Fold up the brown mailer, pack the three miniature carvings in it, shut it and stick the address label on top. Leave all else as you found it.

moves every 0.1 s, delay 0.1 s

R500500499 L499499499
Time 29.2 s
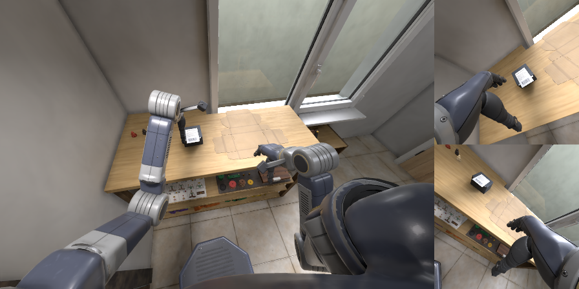C551 R539619320500600500477500597096t515488623i521606624m504606625r487607622l472604602e565630254 L459608357500600500523500403096t515512623i521394624m504394625r487393622l472396602e444612281 E486551

E509505
R499499498 E529516
R499499498 E550526
E555529
E540521
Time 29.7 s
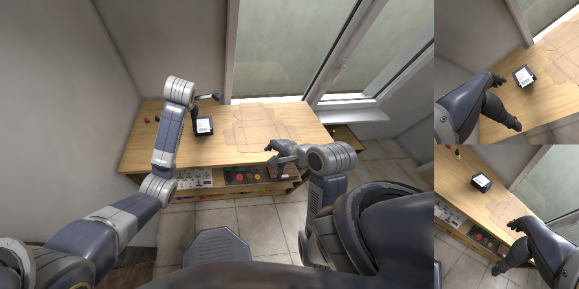C555 R551618314500600500490500600096t515488623i521606624m504606625r487607622l472604602e568629246 L476607362500600500510500400096t515512623i521394624m504394625r487393622l472396602e452611288 E494555

hold
hold
hold
hold
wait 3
B500495500
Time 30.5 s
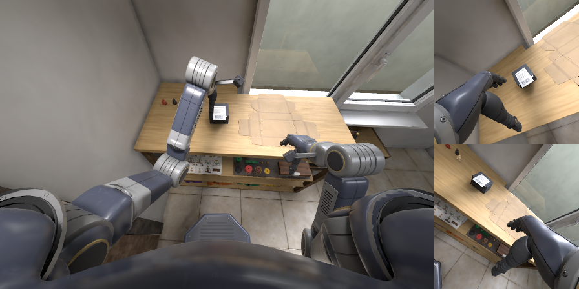C558 R559617309500600500501500600096t515488623i521606624m504606625r487607622l472604602e569628239 L490606364500600500499500400096t515512623i521394624m504394625r487393622l472396602e458610294 E500558

B501487499
B502477498
B502469497
L505500499 B503461497
B503454496
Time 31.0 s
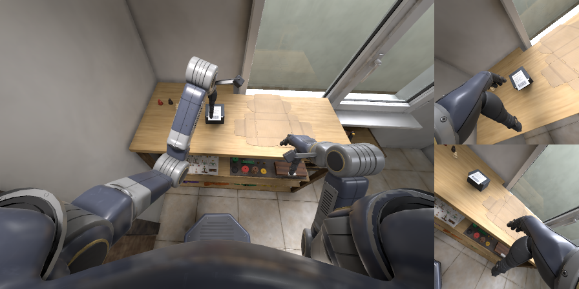C558 R560617309500600500501500600096t515488623i521606624m504606625r487607622l472604602e570628239 L490606364500600500499500400096t515512623i521394624m504394625r487393622l472396602e460610294 E500558

B503448495
B504444495
B504441495
B504439495
B504439495
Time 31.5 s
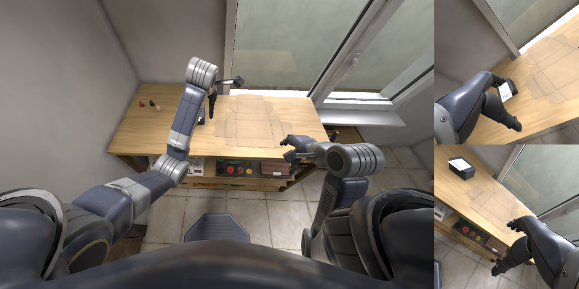C558 R559617309500600500501500600096t515488623i521606624m504606625r487607622l472604602e569628239 L490606364500600500499500400096t515512623i521394624m504394625r487393622l472396602e458610294 E500558

B504440495
B504443495
B504447496
B503453496
B503459496
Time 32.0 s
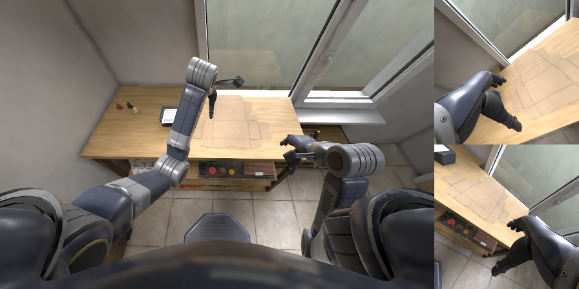C558 R559617309500600500501500600096t515488623i521606624m504606625r487607622l472604602e568628239 L490606364500600500499500400096t515512623i521394624m504394625r487393622l472396602e457610293 E500558

B502467497
B502475498
B501484499
hold
hold
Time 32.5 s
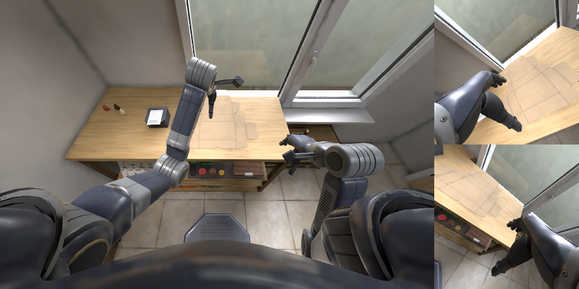C558 R558617309500600500501500600096t515488623i521606624m504606625r487607622l472604602e568628239 L489606364500600500499500400096t515512623i521394624m504394625r487393622l472396602e457610293 E500558

hold
hold
hold
hold
hold
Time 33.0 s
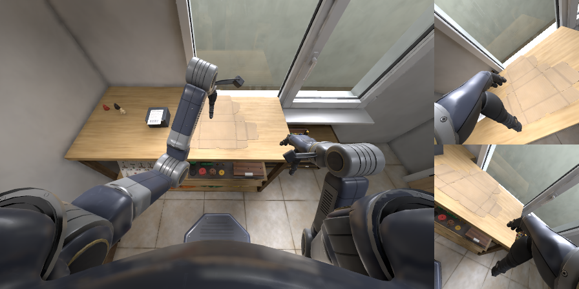C558 R559617309500600500501500600096t515488623i521606624m504606625r487607622l472604602e569628239 L490606364500600500499500400096t515512623i521394624m504394625r487393622l472396602e459610293 E500558

hold
hold
hold
L498500501
L494502508499501501500
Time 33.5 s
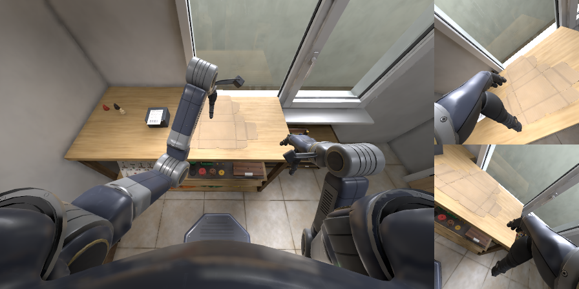C558 R559617309500600500501500600096t515488623i521606624m504606625r487607622l472604602e569628239 L490606364500600500499500400096t515512623i521394624m504394625r487393622l472396602e458610293 E500558

L487505518498502501500e491493510
L479508528497502501500e486490514
L470511535496502502500e482487516
L462512537496501501500e478485517
L455513537496500500500e474484516
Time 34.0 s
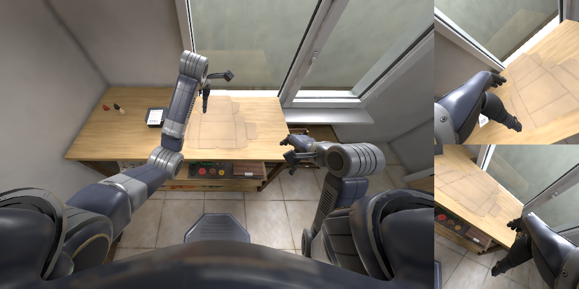C558 R559617309500600500501500600096t515488623i521606624m504606625r487607622l472604602e569628239 L481610376497600495496494400096t515512623i521394624m504394625r487393622l472396602e453606299 E500558

L449514535497500499500e472484515
L447513530497499499500e472484512
L449511523498498499500e474485510
L456509517499498498500e478488506
L468506510e483492504
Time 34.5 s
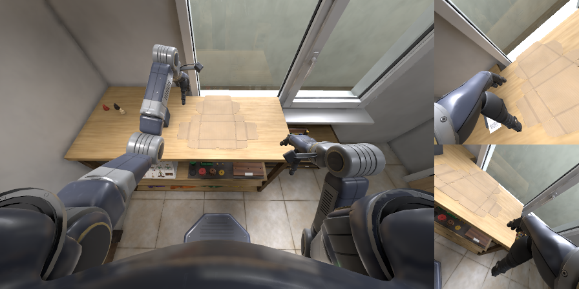C558 R559617308500600500501500600096t515488623i521606624m504606625r487607622l472604602e569628238 L455617394498599487497487401096t515512623i521394624m504394625r487393622l472396602e438597307 E500558

L482503504500499500500
L493500501500499500500
hold
hold
hold
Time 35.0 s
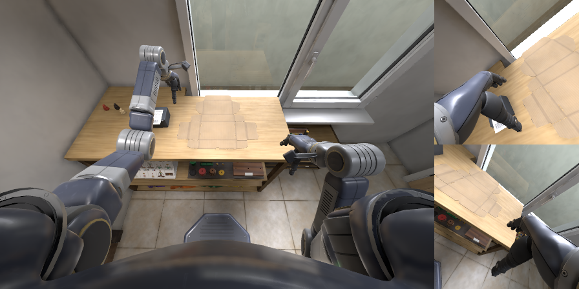C558 R559617308500600500501500600096t515488623i521606624m504606625r487607622l472604602e569628239 L446619397500599486498486401096t515512623i521394624m504394625r487393622l472396602e434594308 E500558

hold
hold
L500499498
L500499497
hold
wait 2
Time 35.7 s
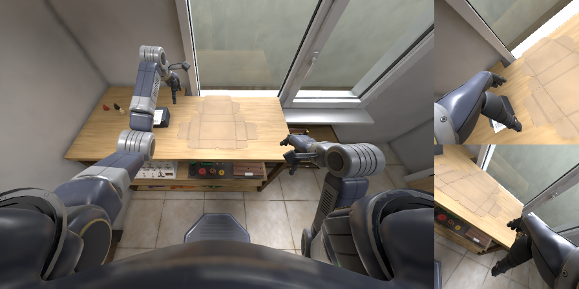C558 R559617308500600500501500600096t515488623i521606624m504606625r487607622l472604602e569628239 L446619397500599486499486401096t515512623i521394624m504394625r487393622l472396602e434595307 E500558

R500500499
R503501501 L500499499
R506503505499501499500
R510506509498502498500e509497507
R515508513497502497500e509497509
R519508517497503496500e511496512
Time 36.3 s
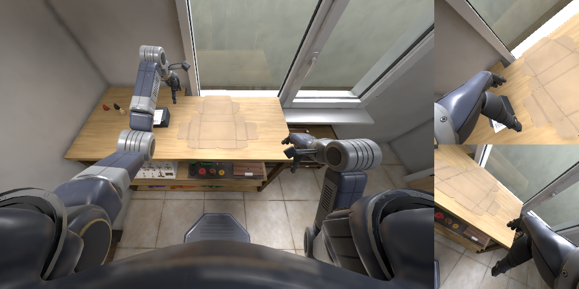C558 R563619312502600497503502600096t515488623i521606624m504606625r487607622l472604602e571627240 L446619397500599486499486401096t515512623i521394624m504394625r487393622l472396602e434595308 E500558

R522508521497503495500e513495515
R524508526498503495500e514494518
R526507530498504494500e514493522
R528505534499505494500e513492526
R527502538499504495500e511490530
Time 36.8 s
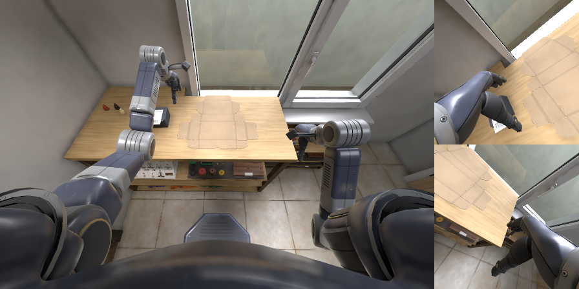C558 R576623326511599491510508599096t515488623i521606624m504606625r487607622l472604602e578624249 L446619397500599486499486401096t515512623i521394624m504394625r487393622l472396602e434595308 E500558

R525499542500504495500e508489534
R521496546501504495500e504488537
R516494548502503497500e499487540
R509492549502503498500e494486541
R502491549502502499500e489485542
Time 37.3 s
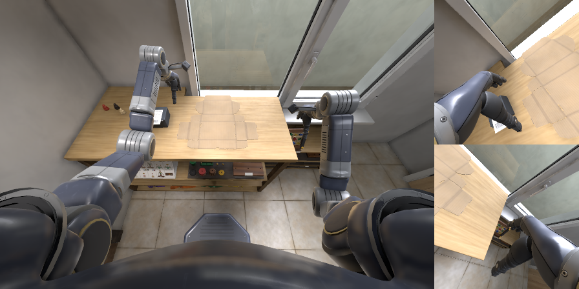C558 R589622351517598489517508598096t515488623i521606624m504606625r487607622l472604602e582618267 L446619397500599486499486401096t515512623i521394624m504394625r487393622l472396602e433595307 E500558

R494490548502501501500e484484541
R486491547502500502500e480483539
R478493544501498503500e475483537
R470495540500497504500e472483533
R464497535500497505500e470484529
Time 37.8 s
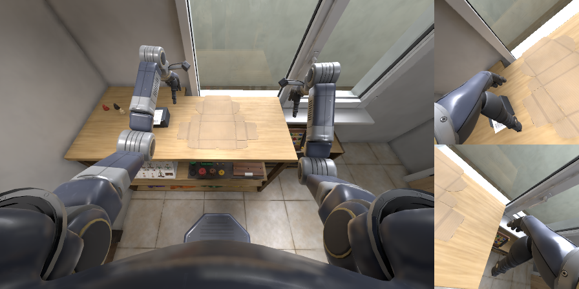C558 R582618377512599490517508598096t515488623i521606624m504606625r487607622l472604602e573608289 L446619397500599486499486401096t515512623i521394624m504394625r487393622l472396602e434595307 E500558

R460499530500496505500e470485525
R458500525499495505500e470485520
R458501520499495505500e472485517
R460502515499495505500e474488513
R465502510499496504500e478490510
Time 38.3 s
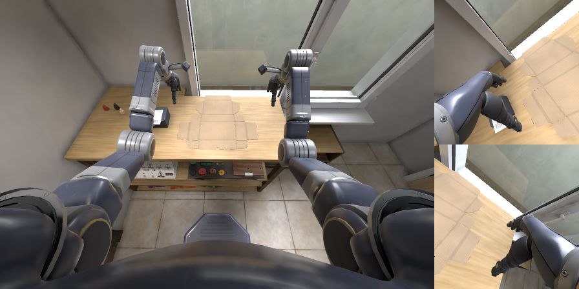C558 R560619392503599488507512599096t515488623i521606624m504606625r487607622l472604602e557600302 L446619397500599486499486401096t515512623i521394624m504394625r487393622l472396602e434595307 E500558

R471501506499496503500e483491508
R479500503499497502500e488493505
R488500501
R495500500
hold
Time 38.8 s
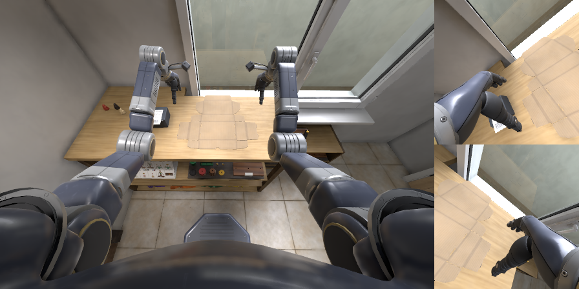C558 R548619395500599486502514599096t515488623i521606624m504606625r487607622l472604602e549596306 L446619397500599486499486401096t515512623i521394624m504394625r487393622l472396602e434595307 E500558

hold
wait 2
R500498498
R501498497
hold
hold
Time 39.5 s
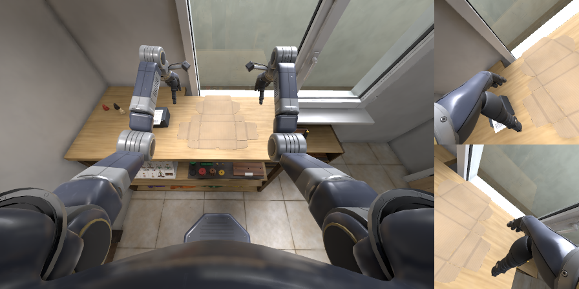C558 R548619395500599486502514599096t515488623i521606624m504606625r487607622l472604602e549597305 L446619397500599486498486401096t515512623i521394624m504394625r487393622l472396602e434595307 E500558

hold
R500514498 L500514499
R499528498 L500528499
R499534498 L500534498
R500531499 L500531499
R500519498 L500519498
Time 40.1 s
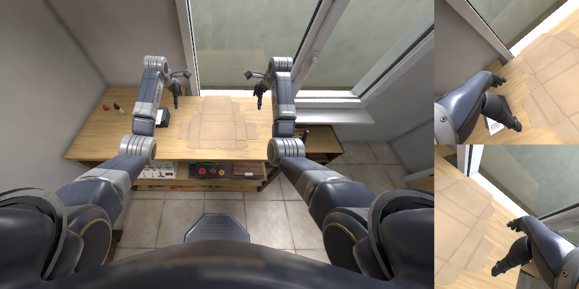C558 R548629395500599486502514599096t515488623i521606624m504606625r487607622l472604602e549601303 L446629397500599486499486401096t515512623i521394624m504394625r487393622l472396602e434599305 E500558

L501505498
R500499499
hold
hold
L500500499
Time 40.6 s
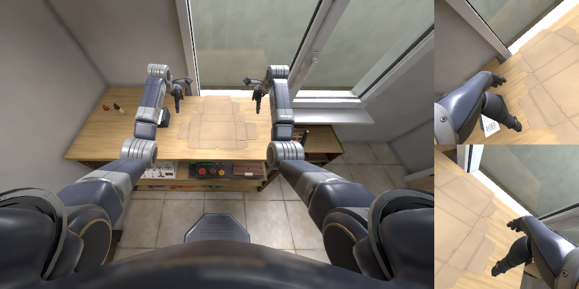C558 R548634395500599486502514599096t515488623i521606624m504606625r487607622l472604602e549602302 L446634397500599486498486401096t515512623i521394624m504394625r487393622l472396602e434600303 E500558

R500502498e500501502 L500503499e500501502
R500508498e500507502 L500508499e500507502
R500515498e500514502 L499514499e500514502
R500521499e500518502 L500520499e501518501
R500525499e500519501 L500525499e501520500
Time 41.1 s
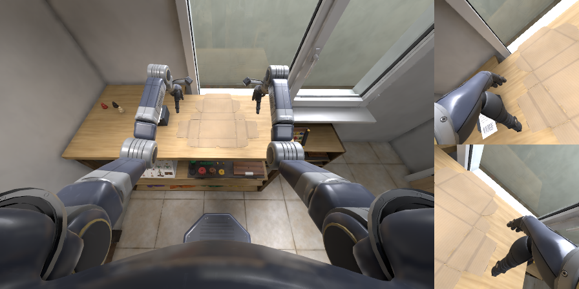C558 R548634395500599486502514599096t515488623i521606624m504606625r487607622l472604602e549601302 L446634397500599486499486401096t515512623i521394624m504394625r487393622l472396602e434599303 E500558

R500523499e500518501 L500523499e501519500
R500519499e500517502 L500519498e500518501
R500518498e500517502 L500518498e500518501
R500517498e500517502 L500518498e500517502
R500518499e500517502 L500518499e501517502
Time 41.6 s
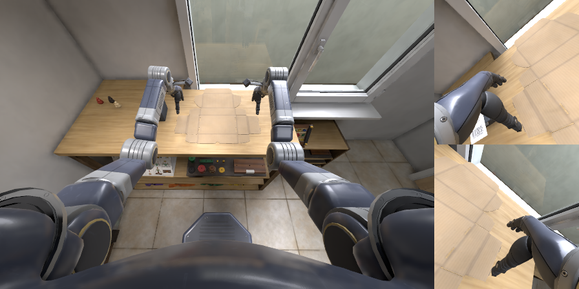C558 R548636395500599486502514599096t515488623i521606624m504606625r487607622l472604602e549602301 L446636397500599486499486401096t515512623i521394624m504394625r487393622l472396602e434600303 E500558

R500519499e500517502 L500519499e501518502
R500519499e500517502 L500519499e501518502
R500518499e500517502 L500518499e500518502
R500519499e500518502 L500519498e500518502
R500519498e500518502 L500518498e500518501
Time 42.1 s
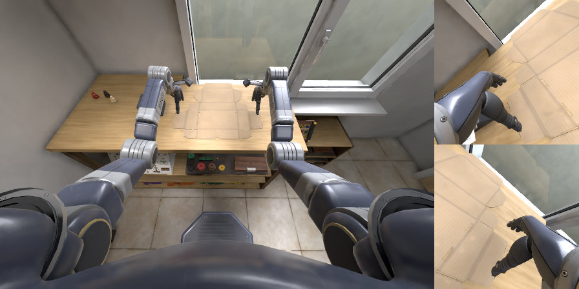C558 R548636395500599486502514599096t515488623i521606624m504606625r487607622l472604602e549601301 L446636397500599486498486401096t515512623i521394624m504394625r487393622l472396602e434600303 E500558

R500518498e500517502 L500518499e501518502
R501516499e500517503 L500516499e501517502
R501512499e500515504 L500512499e500516503
R500505499 L500505499
hold
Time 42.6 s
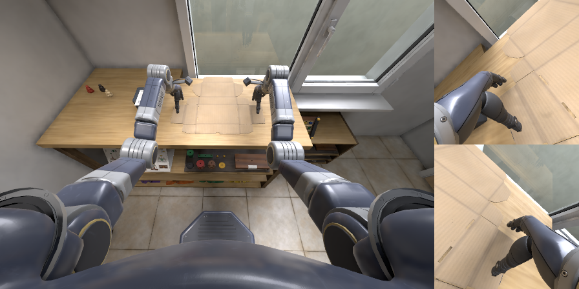C558 R548634395500599486502514599096t515488623i521606624m504606625r487607622l472604602e549601302 L446634397500599486499486401096t515512623i521394624m504394625r487393622l472396602e434600303 E500558

hold
R500501498
hold
hold
R500504498500499500500 L500505498
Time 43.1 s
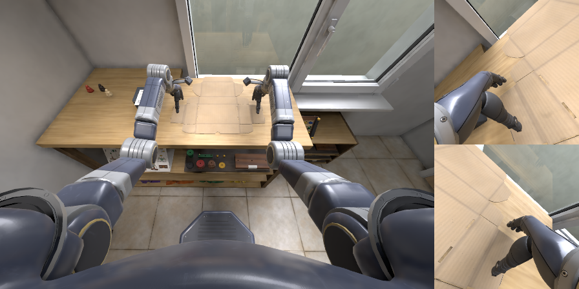C558 R548634395500599486502514599096t515488623i521606624m504606625r487607622l472604602e549602302 L446634397500599486499486401096t515512623i521394624m504394625r487393622l472396602e434600303 E500558

R499511496 L500511496
R499512497 L500512496
R500508499 L500508498
R500506498 L500505498
hold
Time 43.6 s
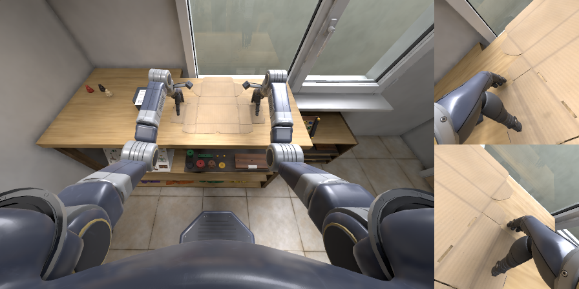C558 R547638395500599487501513599096t515488623i521606624m504605625r487607622l472604602e549604301 L446638396500599487498487401096t515512623i521394624m504394625r487393622l472396602e434602303 E500558

hold
R500503493498500501500 L500502493
R500501486m500501501 L500501486
R500501478 L500501479m500502501
R500501473 L500501474m500503501
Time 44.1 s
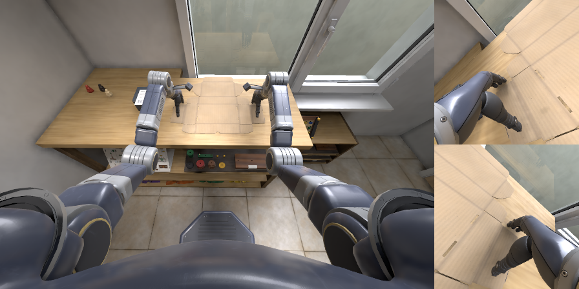C558 R547638391499599487501513599096t515488623i521606624m504610625r487607622l472604602e549606298 L446638393500599487499487401096t515512623i521394624m504391625r487393622l472396602e434605300 E500558

R500502472m500496501 L500501472
R500502473m500495501 L500501473m500503501
R500502473m500495501 L500501474m500503501
R501502473m500495501 L500501474m500504501
R501502473m500495501 L501501473
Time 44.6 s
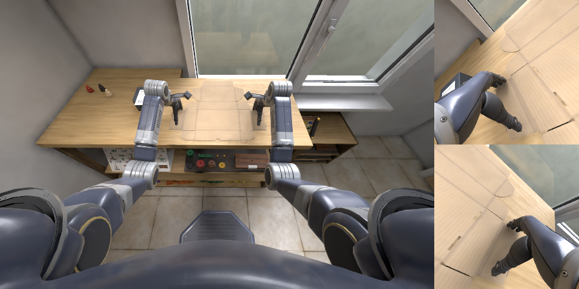C558 R547638378499599488501512599096t515488623i521606624m504608625r487607622l472604602e548615289 L446638379500599487499487401096t515512623i521394624m504392625r487393622l472396602e433614291 E500558

R500502473m500495501 L501501473
R500502473 L500501474
R500502473 L500502474
R501502473m500496501 L501502474
R501502473 L501501474
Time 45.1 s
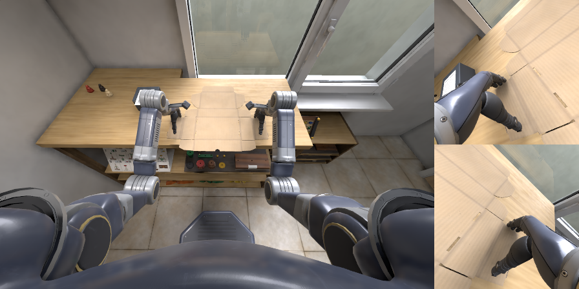C558 R547638364499599488501512599096t515488623i521606624m504606625r487607622l472604602e548622279 L446638366500599488499488401096t515512623i521394624m504393625r487393622l472396602e433621281 E500558

R500502473 L500501473
R500502473 L500501473499501500500
R500502473 L500501474
R500501475m501496500 L500501477m501503500
R501498486 L501498487
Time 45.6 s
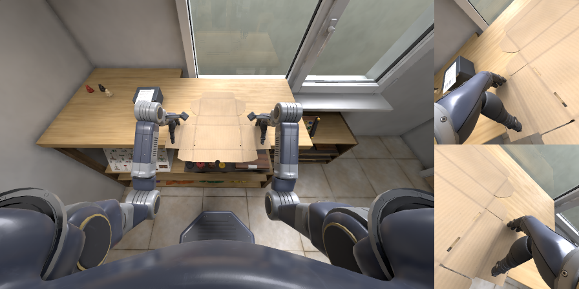C558 R547638351499599487501513599096t515488623i521606624m504606626r487607622l472604602e548627269 L446638352500599488498488401096t515512623i521394624m504394626r487393622l472396602e435626270 E500558

R501493497m501497500 L501493498
R500482500m500501500 L500482501m499500500
R500475498m499503500 L500474497m499498500
R500481496m499503500 L500481496
L500493498m500498500
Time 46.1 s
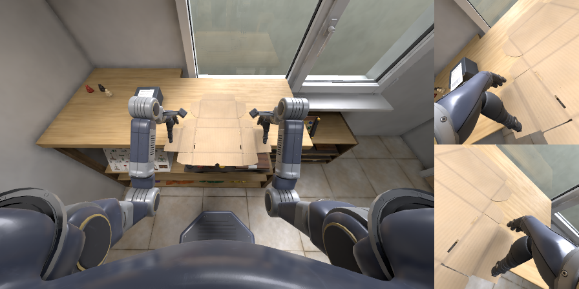C558 R547630348499599486501514599096t515488623i521606624m504605625r487607622l472604602e548626270 L446630350500599487498487401096t515512623i521394624m504395626r487393622l472396602e434625272 E500558

Rm500501500 L500499499
R500500500
hold
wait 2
R500499500
hold
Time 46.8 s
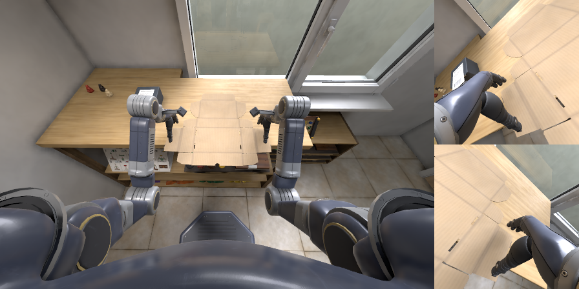C558 R547630348499599486501514599096t515488623i521606624m504606626r487607622l472604602e548625272 L446630350500599486498486401096t515512623i521394624m504394626r487393622l472396602e434625273 E500558

hold
R500500499
hold
Lt505497501i500498499m500499500
Lt533476502i501491496m500491499r500497499
Lt557446489i503474485m500481495r499488496l498496497
Lt553420469i505465476m500467487r497476488l494493495
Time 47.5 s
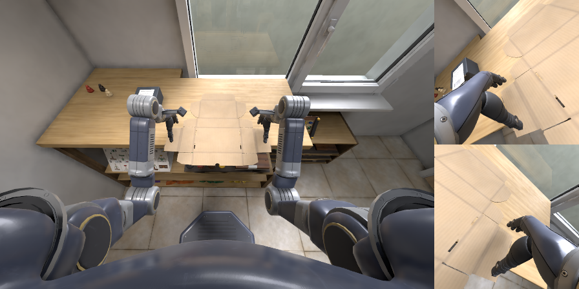C558 R547630348499599486501514599096t515488623i521606624m504606626r487607622l472604602e548625272 L446630350500599486498486401096t525507625i521393624m504391626r487393621l472396602e434625273 E500558

Lt516411453i505471477m501464480r496473484l491487489
Lt487434461i503484484m501477485r497481487l490484486
Li501495494m501489491r498488490l494489489
Li500499499m500495495r499491491
Lt492495498m500496496l499497496
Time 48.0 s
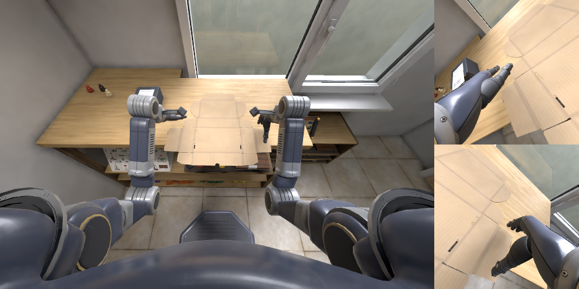C558 R547630348499599486501514599096t515488623i521606624m504606626r487607622l472604602e548625272 L446630350500599486498486401033t563401577i526358599m505350606r483362604l462382591e434625273 E500558

Rt505503501i500502499m500501500 Li500499499l498495494
Rt534524502i501512494m500509499r500503499 Li500499498
Rt557554489i503523488m500522494r499512496l498504497
Rt553580469i505534476m500532488r497525488l494507495 Lt500499499
Rt516589454i505529476m501531484r496528484l491513489 Li500500499l500501500
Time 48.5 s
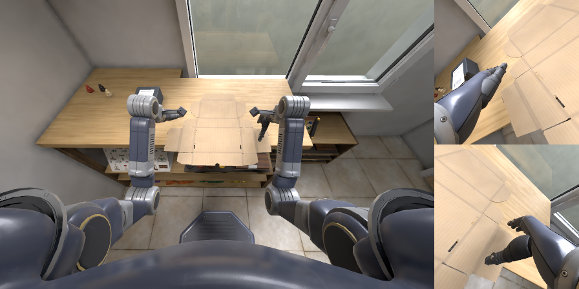C558 R547630348499599486501514599091t549509624i522614621m504616624r487611620l472605602e548625272 L446630350500599486498486401029t556397575i526359600m505347602r483355597l460378587e434625273 E500558

Rt487566461i503518483m501524483r497520486l490516486
Ri501508491r498510491l494511489 Lt501500500i500499499
Rt484514493m500508493r499506493 Li501496495l500497496
Rt492505497r499506494l499503496
R502502503502497500500l498505494 L505502489502503499500l499496495
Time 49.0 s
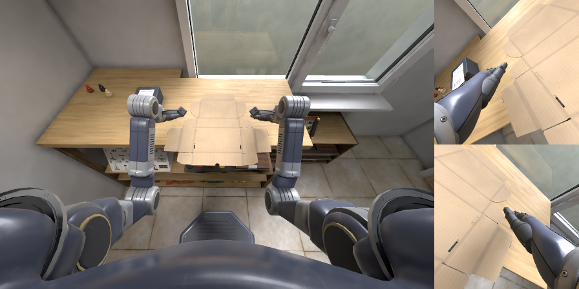C558 R547630348499599486501514599030t560601575i526640601m505652603r483640602l462618591e548625272 L446630350500599486498486401028t557396574i526360601m505347602r483355597l461381590e434625273 E500558

R505508512506491502500t497501500m500500499 L515508471505509498500t499500500
R507511517509487504500t493503500m500499500 L521512458508513497500
R508512518510486504500t499501500i501503496r500500499 L523513454509514497500
R508513518510487504500t499500500l500499500 L523513454509515497500i500497496
R508513519510487504500r500500499 L523514455509515497500
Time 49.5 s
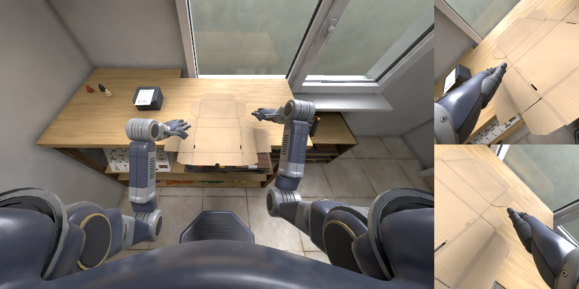C558 R550634356497600497484503599027t553605574i526640601m505653602r482645598l460622587e550626270 L454634335502600497481497402028t556396574i527359601m505347602r483355597l460380588e439630252 E500558

R508512520510486504500t501499500 L523514456509514497500
R509512520510486504500l500503496 L522514455509514496500
R509512519510487503500t502500500 L522514455509514496500
R509512518510487503500 L522514455509514497500e516465432
R508512519510486504500l499503496 L522517459508513498500e507463443
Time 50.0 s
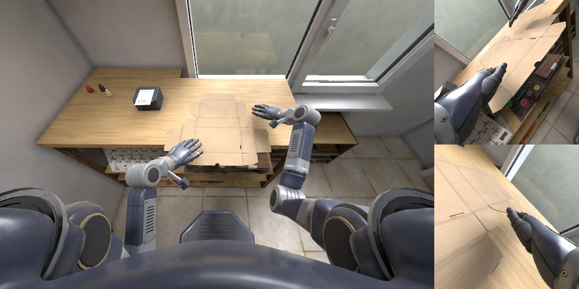C558 R554641368489599512459484590028t555604574i527641601m505653602r482645597l461620589e553625272 L466642311510599514455517412029t556396574i526359600m505347602r483355597l460379588e450623211 E500558

R508513520509486504500 L522524468506510498500e497468459
R508513520510487503500 L517525480503506499500
R508513519510487503500 L507519491501503499500
R507514514508490503500 L501514498
R503517506504495502500 L500513500500500500500
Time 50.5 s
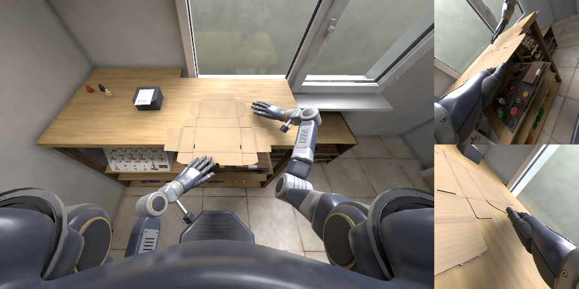C558 R558648379477594525439466572028t556604574i527641601m505653602r482645597l461620589e558620281 L476652297515597521443526422029t556396574i526359600m505347602r483355597l460379588e449609191 E500558

R500515500 L500513500i501497496
L500512500i501497496
R492501501500499499500 L499510499
R479500505500496499500 Li500498497m500501501
R469499507500494500500
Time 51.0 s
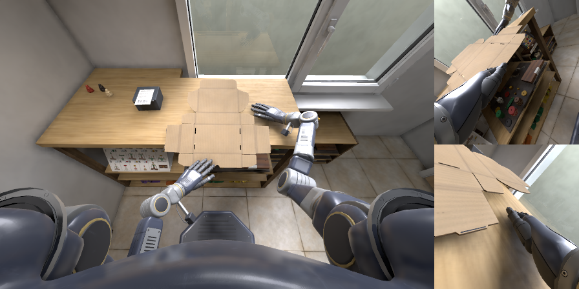C558 R558654381474593527436463567028t556604574i527641601m505653602r482645597l461620589e559619283 L476659298515597521443526422029t556396574i527359600m504346601r483355597l460379588e448609192 E500558

R467499507500494500500
R467500506500494500500 Lm500501501
R467499507500494500500 Lm500502502r499500501
R468499507500494500500
R468500507501494500500
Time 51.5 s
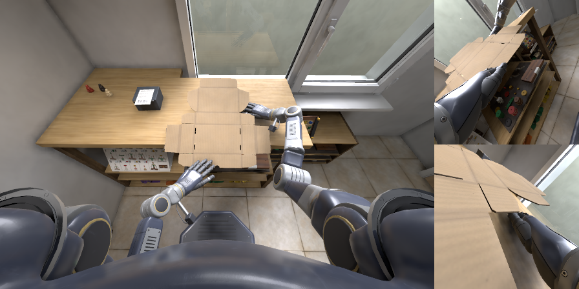C558 R540654386471593523429463560028t556604574i527641601m505653602r482645597l461620589e556616287 L476659298515597521443526422029t556396574i526359601m505346601r483355597l460379588e448609192 E500558

R475500505501495500500 L500496499r500501500
R488499502 L500488499m499501501
L500482499
L500481498m499500500
L505483507500498500500m500499499
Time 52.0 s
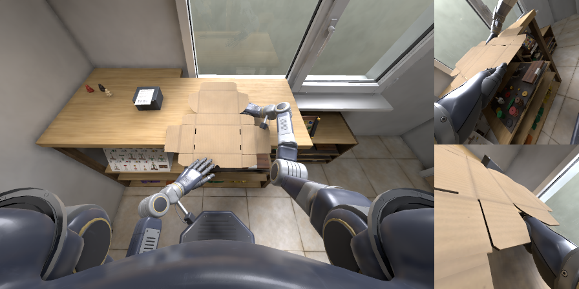C558 R530654388470593522425463555028t556604574i527641600m505653602r482645597l461620589e553614290 L476654298515597521443526422028t556396574i526359601m504348603r482356597l460379588e448609191 E500558

L515486524500495499500
L521489536501492499500e517524532
L523491539501491500500e515523536
L526493538501491500500l500501500
L530497535502492499500
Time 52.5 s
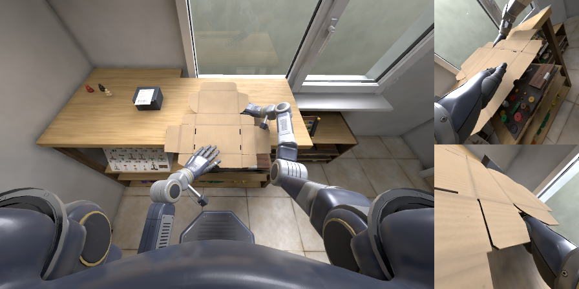C558 R530654388470593522425463555028t556604574i527641600m505653602r482645597l461620589e553614290 L484648311513596523451526417028t556396574i526359601m504347602r482355597l460379588e455618203 E500558

L533501533502492499500
L535503532502492499500l499496495
R499499499 L527507524502494499500
L512512510502497499500
L504514500
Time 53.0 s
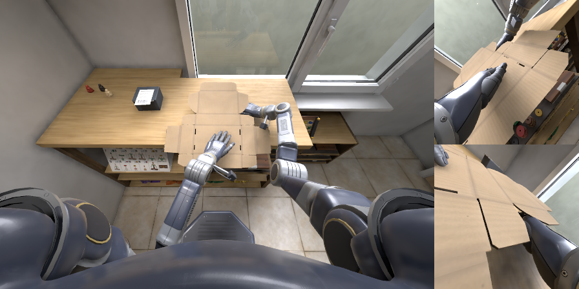C558 R530654388470593522425463555028t556604574i527641600m505653602r482645597l461620589e553614290 L500649329510596526464528411028t556396574i526359601m504347602r482355597l460380589e453627224 E500558

L501516497m501501501
L500519498i501498497l500498497
L500522498i501499498
L500520497i501503503m501502503
Li501501500r500501502l500498497
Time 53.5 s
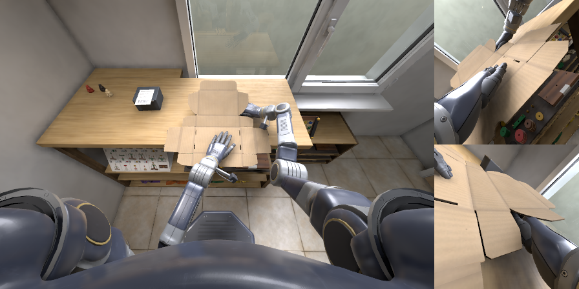C558 R530655388470593522425462555028t556604574i527641600m505653602r482645597l461620589e553614291 L501655330512594531466534412032t556396574i526355595m504343598r482353594l461379587e455626221 E500558

Ri500503496 Li501504503m502503505
Li501504503m502505507r501502503l499499498
Li501505503m502505507r501504506l499499498
R499495498499495499500 Ll499499498
R497488495499488499500 Li502503501m502505506l499499497
